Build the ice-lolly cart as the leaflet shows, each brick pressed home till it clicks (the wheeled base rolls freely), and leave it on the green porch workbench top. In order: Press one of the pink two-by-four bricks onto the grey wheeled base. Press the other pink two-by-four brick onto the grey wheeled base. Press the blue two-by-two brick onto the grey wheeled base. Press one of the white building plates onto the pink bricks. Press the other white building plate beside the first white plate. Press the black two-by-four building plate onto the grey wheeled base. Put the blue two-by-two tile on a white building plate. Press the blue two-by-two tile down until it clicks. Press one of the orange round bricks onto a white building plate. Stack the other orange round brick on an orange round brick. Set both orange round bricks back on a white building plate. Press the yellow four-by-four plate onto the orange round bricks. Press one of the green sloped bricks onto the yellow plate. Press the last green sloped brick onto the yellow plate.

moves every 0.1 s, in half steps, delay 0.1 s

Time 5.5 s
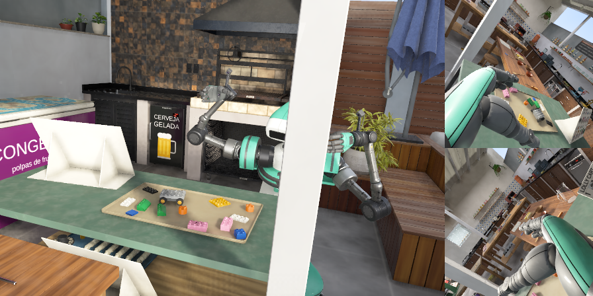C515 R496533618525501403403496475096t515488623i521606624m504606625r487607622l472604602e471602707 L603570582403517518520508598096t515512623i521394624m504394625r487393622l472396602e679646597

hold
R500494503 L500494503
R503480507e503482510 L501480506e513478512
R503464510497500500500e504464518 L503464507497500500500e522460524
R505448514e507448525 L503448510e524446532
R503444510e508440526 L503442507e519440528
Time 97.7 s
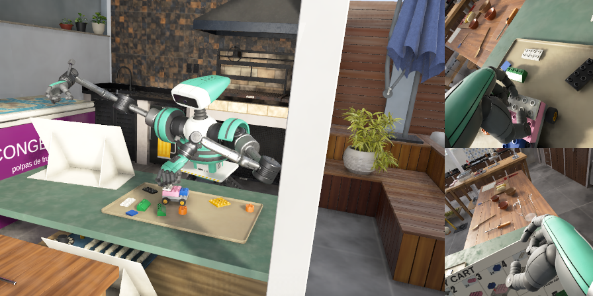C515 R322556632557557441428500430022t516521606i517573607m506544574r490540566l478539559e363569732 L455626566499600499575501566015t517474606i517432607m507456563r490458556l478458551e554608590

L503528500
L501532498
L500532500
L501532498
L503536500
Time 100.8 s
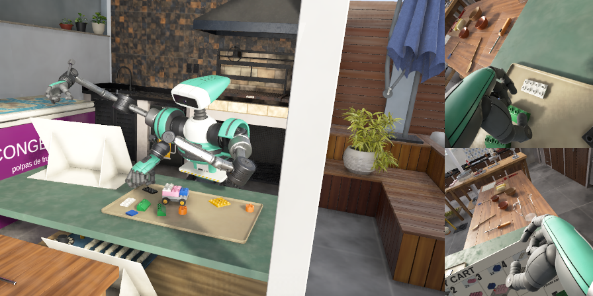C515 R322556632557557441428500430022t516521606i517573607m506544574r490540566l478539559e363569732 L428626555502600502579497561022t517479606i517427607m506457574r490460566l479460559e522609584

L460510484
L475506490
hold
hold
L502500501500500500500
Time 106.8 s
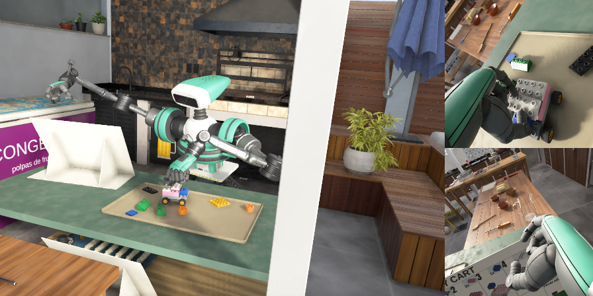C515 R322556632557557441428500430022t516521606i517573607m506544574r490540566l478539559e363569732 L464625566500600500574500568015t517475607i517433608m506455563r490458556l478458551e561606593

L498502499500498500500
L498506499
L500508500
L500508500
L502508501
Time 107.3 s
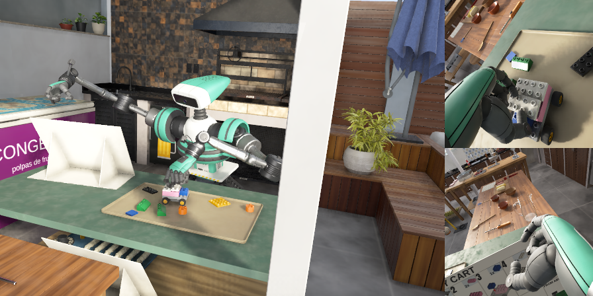C515 R322556632557557441428500430022t516521606i517573607m506544574r490540566l478539559e363569732 L464626565500600500573500568015t517475606i517433608m506455563r490458556l478458551e561606593

L500512500
L502514501
L502514501
hold
hold
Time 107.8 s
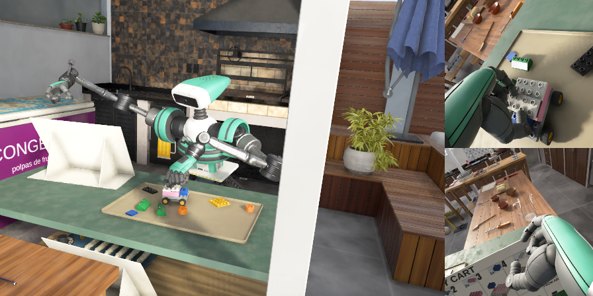C515 R322556632557557441428500430022t516521606i517573607m506544574r490540566l478539559e363569732 L464626565500600499573501568015t517474606i517432607m506455563r490458556l478458551e561606594

L500508500
L500502500
L499496502
L499490502
Lt499494497i501507498r500499500
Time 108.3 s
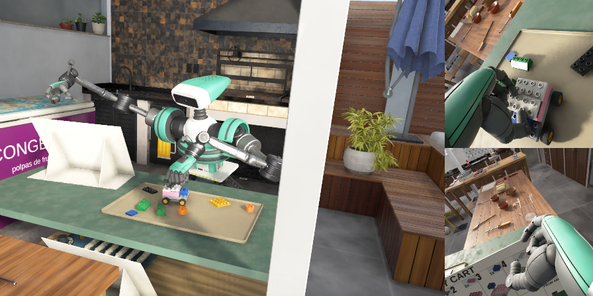C515 R322556632557557441428500430022t516521606i517573607m506544574r490540566l478539559e363569732 L463626566500600500573500568015t517474607i517433608m506455563r490458556l478458551e561607593

L502494501
hold
hold
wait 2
L500500500500498500500
hold
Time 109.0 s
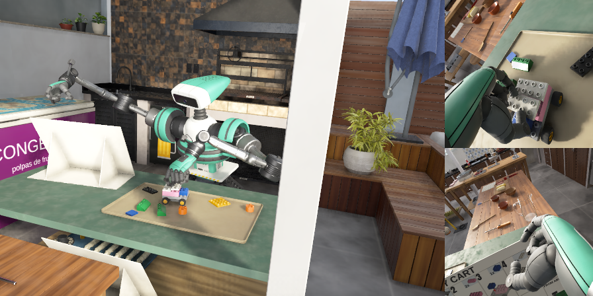C515 R322556632557557441428500430022t516521606i517573607m506544574r490540566l478539559e363569732 L464625566500600500573500568015t516474606i517432608m506455563r490457556l478458551e561606593

L499502502
L499504502
L500508503
L502508501
L502508501
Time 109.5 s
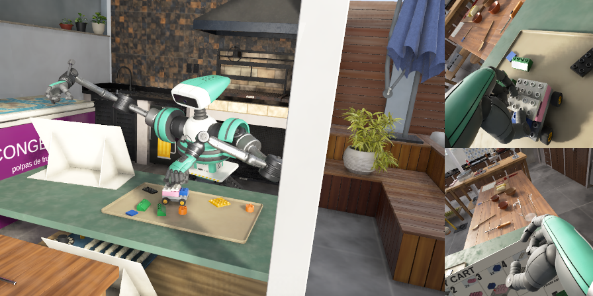C515 R322556632557557441428500430022t516521606i517573607m506544574r490540566l478539559e363569732 L463626566500600500573500569015t516474606i517432608m506455563r490457556l478458551e561607593

L500510500
L500512500
L502514501
hold
hold
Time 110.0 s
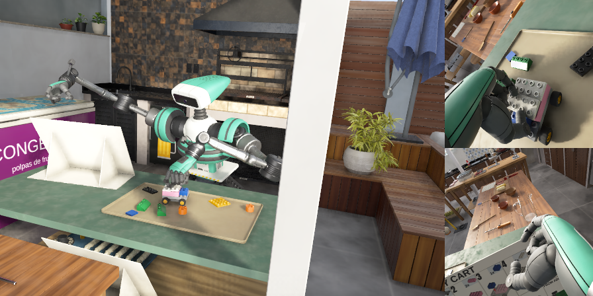C515 R322556632557557441428500430022t516521606i517573607m506544574r490540566l478539559e363569732 L464627566500600499572501569015t516474606i517432607m506455563r490457556l478458551e561607594

hold
L500506500
L500500500
L500494500
L500490500
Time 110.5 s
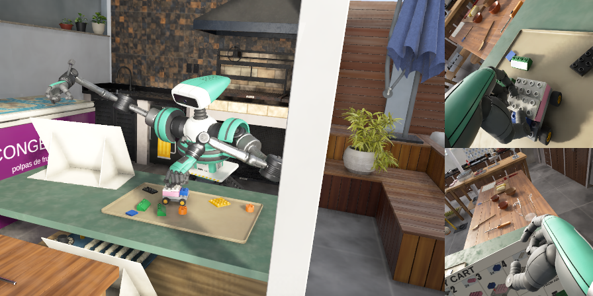C515 R322556632557557441428500430022t516521606i517573607m506544574r490540566l478539559e363569732 L464626566500600499572500569015t516474606i517432607m506455563r490457556l478458551e561607593

hold
hold
hold
hold
Lt501493497i502511496m500500501
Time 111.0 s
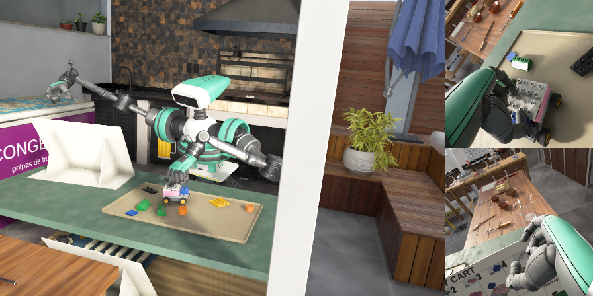C515 R322556632557557441428500430022t516521606i517573607m506544574r490540566l478539559e363569732 L464625566500600500573500569015t516474606i517432608m506455563r490457556l478458551e561607593

L502502501t501492497r500500501
Lt500497499i500504499r500500501
Lt500501500i500499500m500500499r500500499
Li500498500m500500499r500500499
Lt500503500i500497500
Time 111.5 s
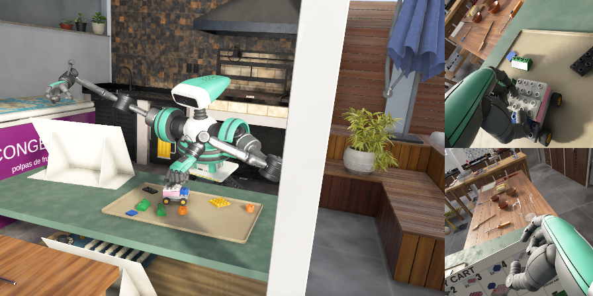C515 R322556632557557441428500430022t516521606i517573607m506544574r490540566l478539559e363569732 L464626566500600500573500569015t516474606i517432609m506455563r490457556l478458551e561607593

Lt500502500m500501502r500501502l500501501
Li500498499m500501506l500501503
Lm500502507r500502506
L500498500i500500499m500501507r500501504l501501505
L500492500m500500506
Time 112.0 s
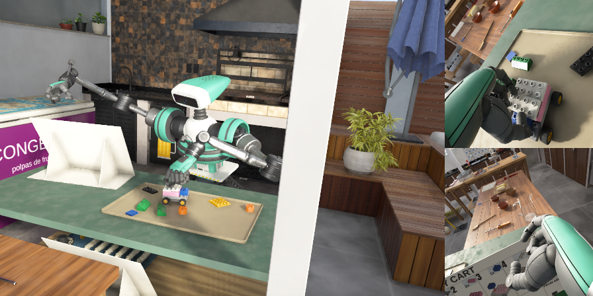C515 R322556632557557441428500430022t516521606i517573607m506544574r490540566l478539559e363569732 L464626566500600500573500569018t516476606i517429608m506458570r490459561l478460555e561607593

L500486500t501497500i500503500r500501505l501501505
L503490500t501495500i501508500m500499503
L507500500i500505500
Li501505500
Li500504500
